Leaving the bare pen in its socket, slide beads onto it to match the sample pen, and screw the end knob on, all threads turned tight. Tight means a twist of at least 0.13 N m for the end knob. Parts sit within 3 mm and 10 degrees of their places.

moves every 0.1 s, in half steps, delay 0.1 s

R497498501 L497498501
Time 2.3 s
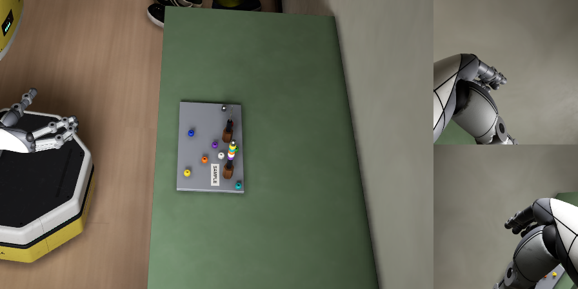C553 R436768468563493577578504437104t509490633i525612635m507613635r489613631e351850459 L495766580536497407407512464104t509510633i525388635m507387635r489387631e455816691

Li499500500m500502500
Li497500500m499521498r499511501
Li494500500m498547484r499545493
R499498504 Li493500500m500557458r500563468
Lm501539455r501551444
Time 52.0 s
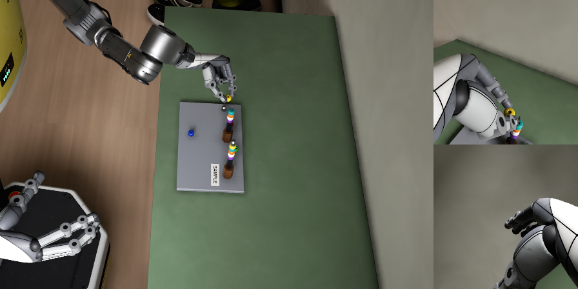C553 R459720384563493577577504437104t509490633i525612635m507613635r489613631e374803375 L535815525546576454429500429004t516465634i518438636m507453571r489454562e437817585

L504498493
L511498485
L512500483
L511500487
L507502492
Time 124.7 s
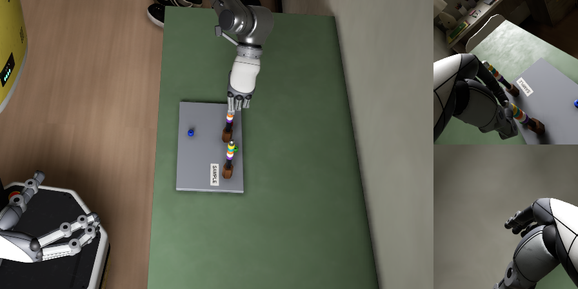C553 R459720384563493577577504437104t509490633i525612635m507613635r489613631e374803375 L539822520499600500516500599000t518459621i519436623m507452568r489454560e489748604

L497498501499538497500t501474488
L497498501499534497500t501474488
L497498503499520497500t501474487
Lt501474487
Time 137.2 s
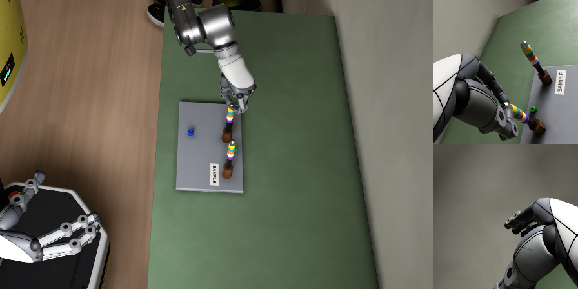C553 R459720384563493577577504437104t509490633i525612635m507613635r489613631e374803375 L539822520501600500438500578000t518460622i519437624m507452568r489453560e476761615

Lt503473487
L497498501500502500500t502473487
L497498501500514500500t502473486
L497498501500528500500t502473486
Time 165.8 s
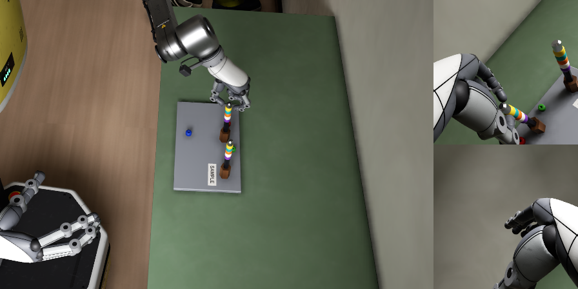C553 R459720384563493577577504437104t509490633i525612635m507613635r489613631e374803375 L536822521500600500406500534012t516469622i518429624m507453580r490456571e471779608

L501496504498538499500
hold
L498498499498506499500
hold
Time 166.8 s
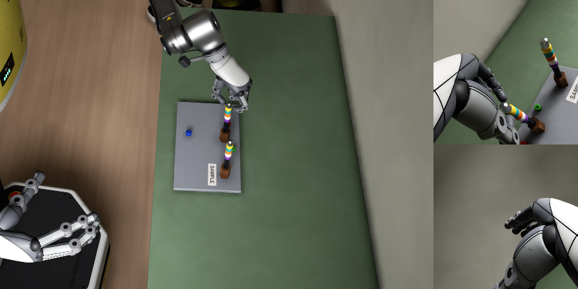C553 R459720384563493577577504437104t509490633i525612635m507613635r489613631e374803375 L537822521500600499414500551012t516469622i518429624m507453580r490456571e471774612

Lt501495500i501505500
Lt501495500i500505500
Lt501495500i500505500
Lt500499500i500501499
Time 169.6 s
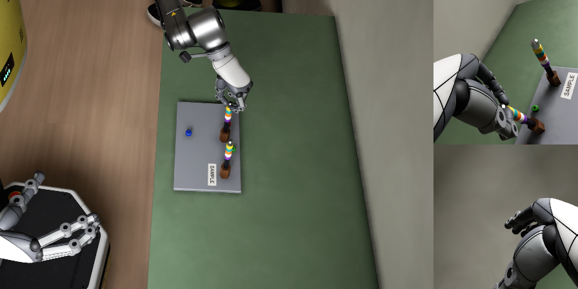C553 R459720383563493577577504437104t509490633i525612635m507613635r489613631e374803375 L537822520500600500422500563000t518460622i521437624m507451567r489453560e472769614

Lt501482491
Lt501484493i502514492
Lt501487495i502512494r500501501
Lt499497498i500503498m500501504r501502504
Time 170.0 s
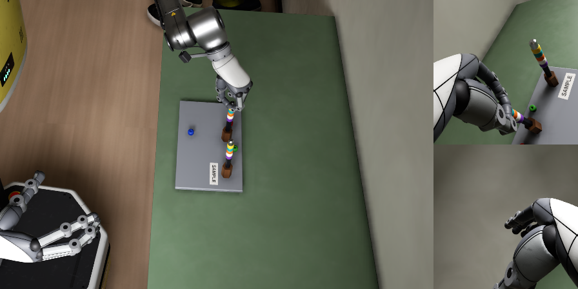C553 R459720384563493577577504437104t509490633i525612635m507613635r489613631e374803375 L536822520500600500422500563000t519454620i521445620m507452568r489453560e472770614

Lt498509501i499490502m500501506r500501507
Lt498514502i498485503m500501510r500502509
Li498486503r500502507
Li498489502m500500505
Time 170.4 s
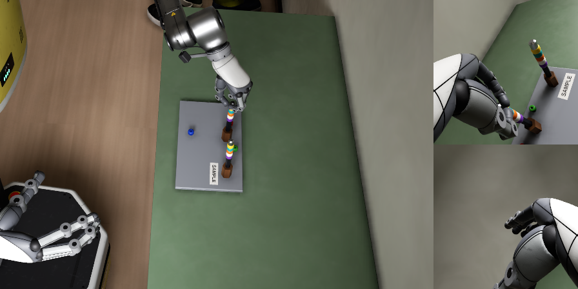C553 R459720384563493577577504437104t509490633i525612635m507613635r489613631e374803375 L536822520500600500422500563001t518462621i520438622m507453575r489455567e472770614

Li499496501
Li500499500
Li500501500m500500501
hold
Li500501500
hold
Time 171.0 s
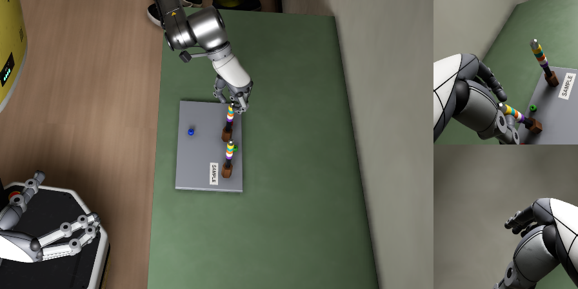C553 R459720384563493577577504437104t509490633i525612635m507613635r489613631e374803375 L537822521500600500422500563012t516469622i518429624m507453580r489457571e472769614

hold
L505498504
L513498506
L511498506500496500500
L503498503500492500500
hold
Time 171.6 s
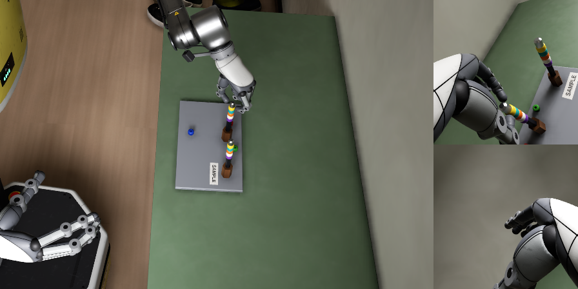C553 R459720384563493577577504437104t509490633i525612635m507613635r489613631e374803375 L539822521500600500422500562012t516469622i518429624m507453580r489457571e473769613

L497498501501498498500
hold
hold
L499500502
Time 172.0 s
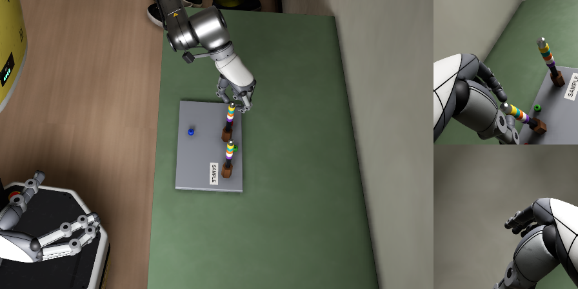C553 R459720384563493577577504437104t509490633i525612635m507613635r489613631e374803375 L539822521500600500420500560012t516469622i518429624m507453580r489457571e473770613

Lt500498500i500502500
L497500503t501495500i500505500
Lt501495500
Lt501495500i501505500
Lt501495500i501505500
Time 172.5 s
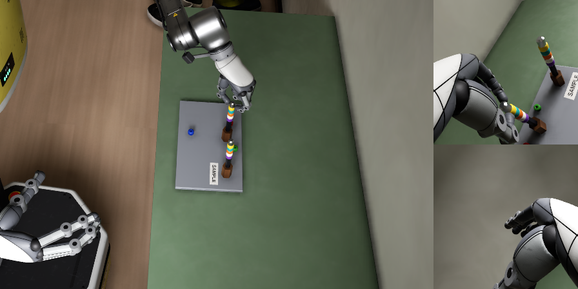C553 R459720384563493577577504437104t509490633i525612635m507613635r489613631e374803375 L539822522500600500420500560006t517465622i518433624m507453580r489457571e473770613

Lt501495500i501505500
Lt500499500i500501500
Lt501489495i502511494m500500498r500500499
Lt502478490i504521487m500500496r500500497
Lt504470484i506527481
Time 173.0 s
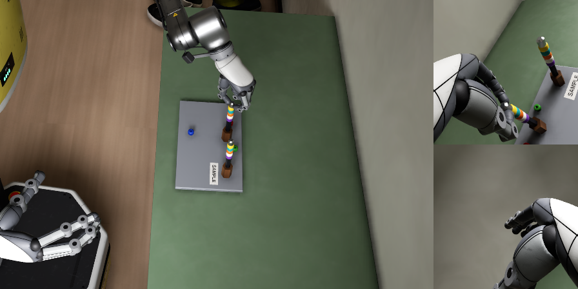C553 R459720384563493577577504437104t509490633i525612635m507613635r489613631e374803375 L539822522500600500420500560000t518461622i519437624m507453579r489457570e473770613

Lt504471485m500500497r500500497
Lt504470484i506528481m500500497r500500497
Lt504470484m500500497r500500497
Lt503472486i505526483m500500497r500499497
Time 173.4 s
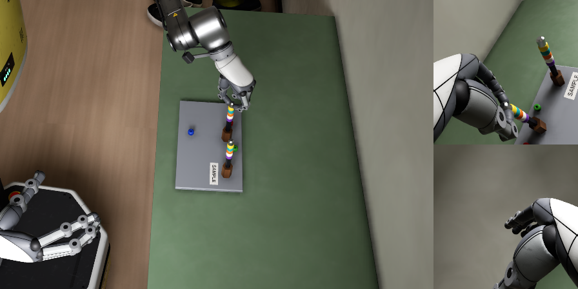C553 R459720384563493577577504437104t509490633i525612635m507613635r489613631e374803375 L539822522500600500420500560000t518461622i519436624m507453574r489457566e473770613

Lt502477489i504522487m500500497r500499497
Lt502483493i503517491m500500497r500499497
Lt501486494i502514493m500500497r500499497
Lt501486494m500500497
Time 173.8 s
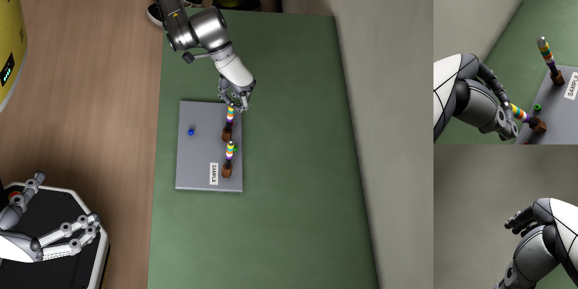C553 R459720384563493577577504437104t509490633i525612635m507613635r489613631e374803375 L539822522500600500420500560000t518461623i521436624m507453571r489456563e473770613

Lt502486494m500499498r500499498
Lt501485493i501515492r500498499
Lt502485493m500498499
L499498502500508500500t502483493i503516492
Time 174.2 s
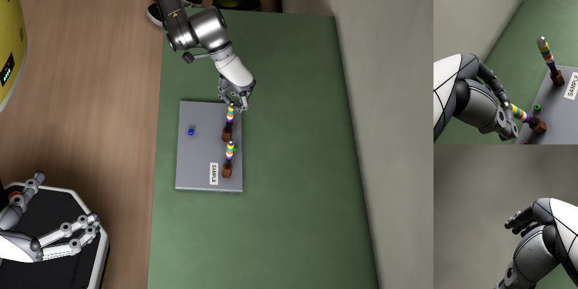C553 R459720384563493577577504437104t509490633i525612635m507613635r489613631e374803375 L539822522500600500420500560001t518461623i519437624m507452568r489453560e473770613

L499498502500522500500t502483493
L499498502500526500500t502483492i503517491
Lt502481491i502518490
L499498502t502479490i503520489
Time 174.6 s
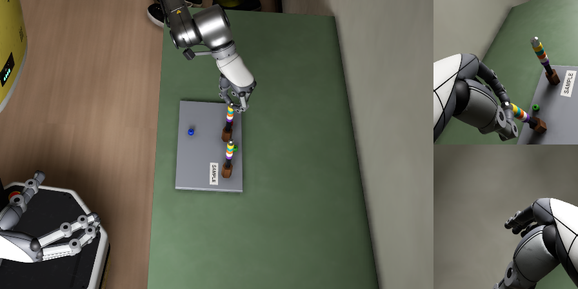C553 R459720384563493577577504437104t509490633i525612635m507613635r489613631e374803375 L539822522500600500429500570001t518461623i519437624m507451567r489453560e474766614

Lt502479490
Lt503479490
Lt503478489i503521487
Lt503476488i503522486
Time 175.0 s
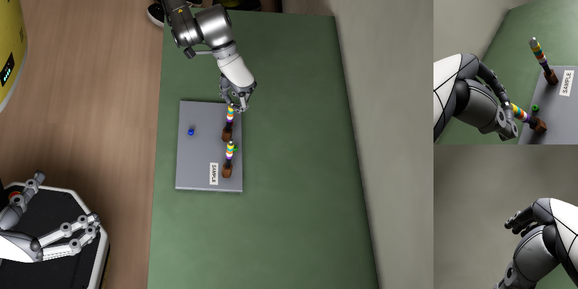C553 R459720384563493577577504437104t509490633i525612635m507613635r489613631e374803375 L539822522500600500429500570001t518461623i520437624m507451567r489453560e474766614

L497498501500506500500t503476488
L497500501500522500500t503476489
L499498502500528500500t503476489
Lt504474486i505525484
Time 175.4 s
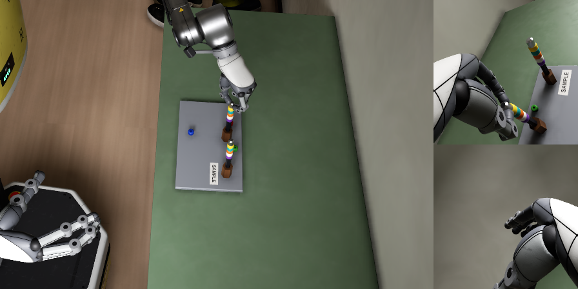C553 R459720384563493577577504437104t509490633i525612635m507613635r489613631e374803375 L539822521500600500434500575001t518461623i519436624m507451567r489453560e474765615

Lt504471484i506527482
L497498501500502500500t504470483i506528481
Lt504470484
Lt504471484i506527482
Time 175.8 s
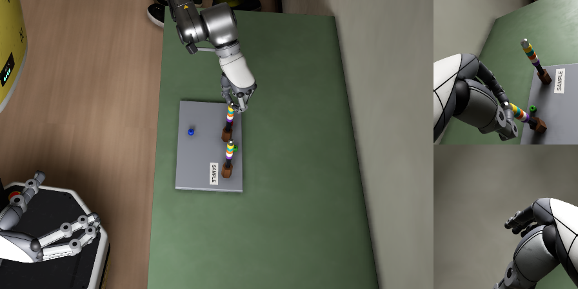C553 R459720384563493577577504437104t509490633i525612635m507613635r489613631e374803375 L539822521500600501440500580001t518461623i519436624m507451567r489453560e475763615

L499500502500506500500t503476488i505522486m500500499r500499499
L499500502500520500500t502482492i503518491m500499498r500499498
L499498502500526500500t502485493i503515492m500500499
L499500504499518502500t502482492i501518490r500501500
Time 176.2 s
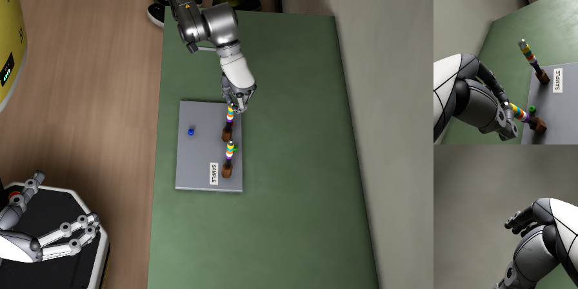C553 R459720384563493577577504437104t509490633i525612635m507613635r489613631e374803375 L539822521500600501445500583001t518461623i521436624m507451566r489452559e476761615

Lt503480491i499519489m500501501
L497500503t503478489i501521487
Lt504475487i502524485m500500501r500500501
Lt504473486
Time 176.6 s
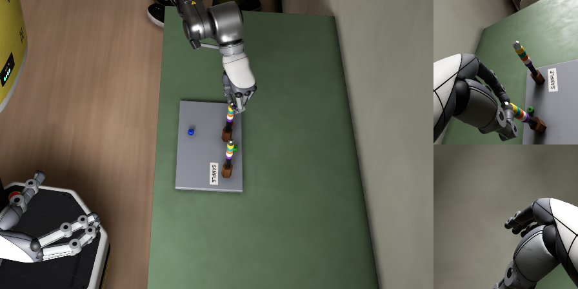C553 R459720384563493577577504437104t509490633i525612635m507613635r489613631e374803375 L539822522500600500451500587001t518461623i519437624m507451567r489453559e477758615

L499500502500506500500t504473486
L499500502500520500500t505471484i506527482
L499500502500532500500t505471484
L500500500500538500500t504471484i506526483
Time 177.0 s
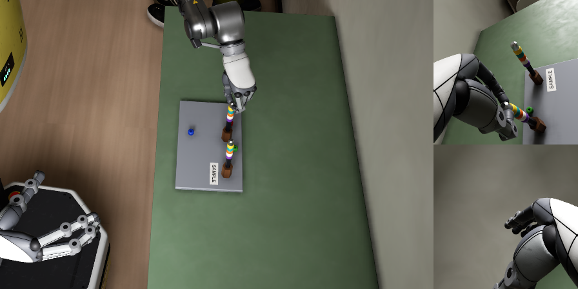C553 R459720384563493577577504437104t509490633i525612635m507613635r489613631e374803375 L539822522500600500457499590001t518461623i519437624m507451567r489453560e478757614

L500500500500532500500t504470484i506527482
L497500501498518499500t504470484e511486493
Lt504470484
L497500503500502500500t504470484
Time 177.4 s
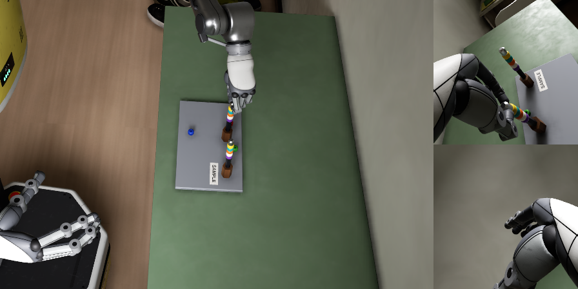C553 R459720384563493577577504437104t509490633i525612635m507613635r489613631e374803375 L539822521500600500477500597001t518461623i519437624m507451567r489453560e481753613

Lt504470484
Lt504470484
L499500502500506500500t504470483
L499500502500520500500t504470483
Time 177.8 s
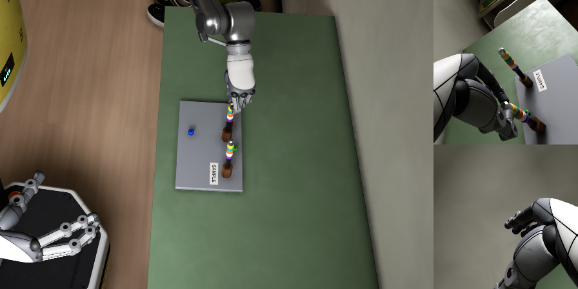C553 R459720384563493577577504437104t509490633i525612635m507613635r489613631e374803375 L539822521500600500477500597001t518461623i519436624m507451567r489453560e482752613

L499500502500526500500t504470484
L499500502500518500500t504470484
Lt504470484
Lt504470484
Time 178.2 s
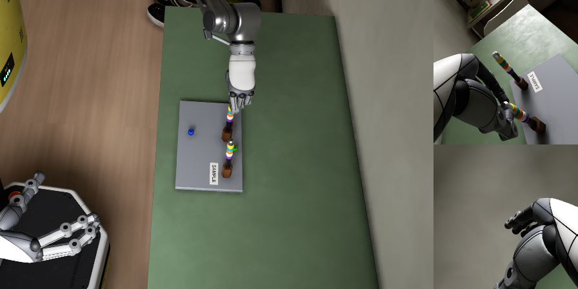C553 R459720383563493577577504437104t509490633i525612635m507613635r489613631e374803375 L539822521500600500491500600001t518461623i519436624m507451567r489453560e483752611

Lt504470484
L497500501500506500500t504470484
L499500502500520500500t504470483
L499500502500526500500t504470483
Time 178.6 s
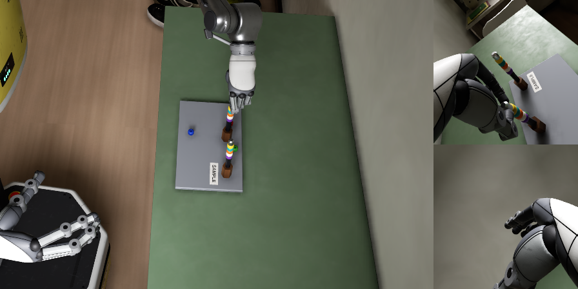C553 R459720384563493577577504437104t509490633i525612635m507613635r489613631e374803375 L539822521500600500492500600001t518461623i519436624m507451567r489453560e483752610

L499500502500518500500t504470484
Lt504470484
Lt504470484
Lt504470484
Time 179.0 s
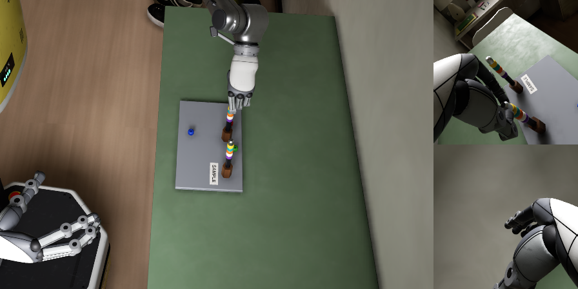C553 R459720383563493577577504437104t509490633i525612635m507613635r489613631e374803375 L539822521500600500505500600001t518461623i519436624m507451567r489453560e485752608

L499500504500506500500t504470484
L499500502500520500500t504470484
L499500502500526500500t504470484
L499500502500518500500t504470483
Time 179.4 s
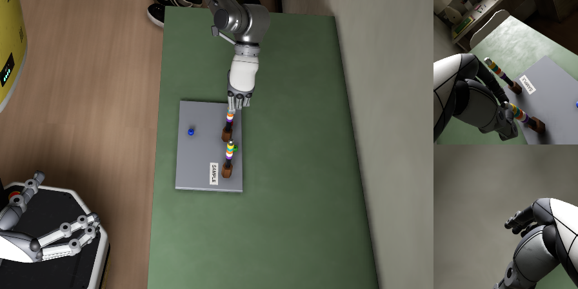C553 R459720384563493577577504437104t509490633i525612635m507613635r489613631e374803375 L539822521500600500511500599001t518461623i519436624m507451567r489453560e486752607

Lt504470483
Lt504470484
Lt504470484
L499500504500506500500t504470483
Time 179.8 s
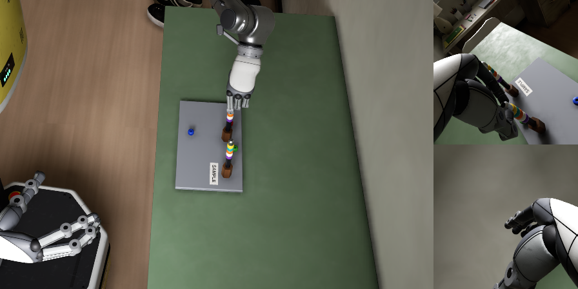C553 R459720383563493577577504437104t509490633i525612635m507613635r489613631e374803375 L539822521500600500519500598001t518461623i519436624m507451567r489453560e487753605

L499500502500520500500t504470483
L497498501500528500500t504470483
Lt504470483
Lt504471484
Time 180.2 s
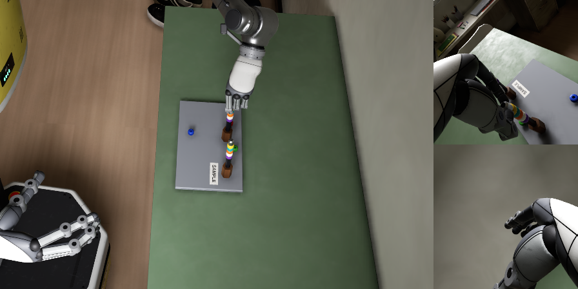C553 R459720383563493577577504437104t509490633i525612635m507613635r489613631e374803375 L539822521500600499531501595001t518461623i519436624m507451567r489453560e489753602

Lt504472485i506527483
Lt504471483i506528481
L499500504500508500500t504471483
L499500504500522500500t504470483e514496477
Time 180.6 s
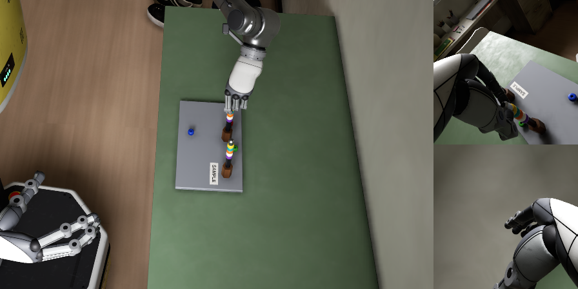C553 R459720383563492577577504437104t509490633i525612635m507613635r489613631e374803375 L539822521500600500532500595001t518460623i519436624m507451567r489453560e489753602

L499500504500528500500t504471483
Lt504471483
Lt504471483
Lt504471483
